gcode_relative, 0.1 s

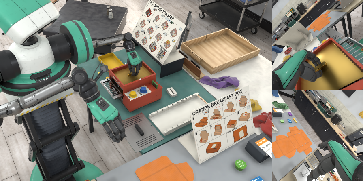R 482 87 520, 0 0 -100, 94 34 0, 96, tips 15 -12 123, 21 106 124, 4 106 125, -13 107 122, -28 104 102. L -75 590 162, 1 -1 -100, -100 5 -1, 17, tips 15 -30 124, 23 -63 126, 6 -62 126, -10 -40 66, -21 -39 59. Base. Camera 1061 -251 1320, -58 45 -68, 58 81 4

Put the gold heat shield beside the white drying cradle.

T2 G91 G1 X0.0 Y0.0 Z0.0 A0.0 B0.0 C0.0 S14.2
T2 M100 (index) 0.0 1.8 0.0
T2 M100 (middle) 0.0 -0.9 0.1
